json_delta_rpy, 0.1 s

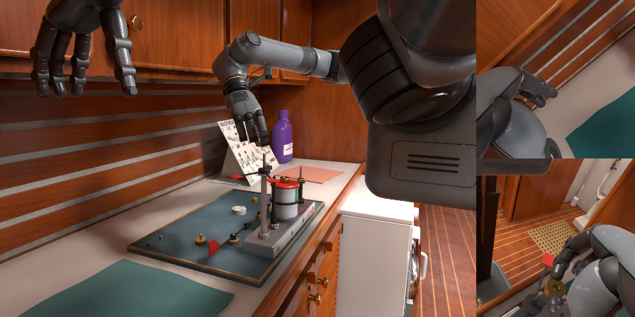R 386 -51 266, -19 -15 -97, -55 84 -2, 7, tips 17 29 107, 25 60 109, 6 45 63, -14 42 56. L 428 336 397, 0 0 -100, -100 0 0, 96, tips 17 13 122, 29 -106 123, 6 -107 125, -18 -107 121. Base. Camera 48 630 390, 49 -85 -20, -87 -50 -1

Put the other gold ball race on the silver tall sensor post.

{"right": {"grip": 0.00}}
